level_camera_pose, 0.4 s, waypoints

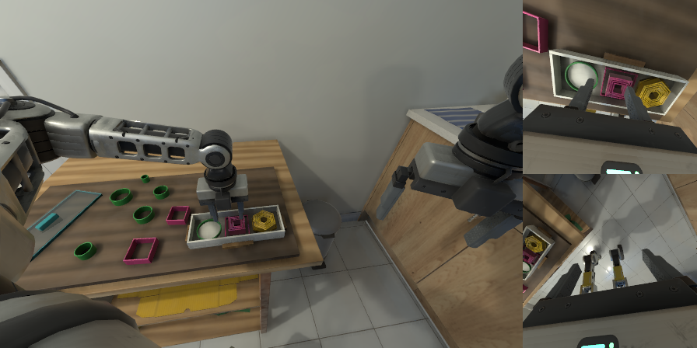R 253 252 173, 0 100 0, 92 0 -40, 110. L -88 418 314, 0 100 0, 99 0 13, 56. Base. Camera 1291, 0 66 75, 100 0 0
R563563293500600500592500460110 L478604329500600500599500513056 B500500500

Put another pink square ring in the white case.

L440606337500600500600500502059
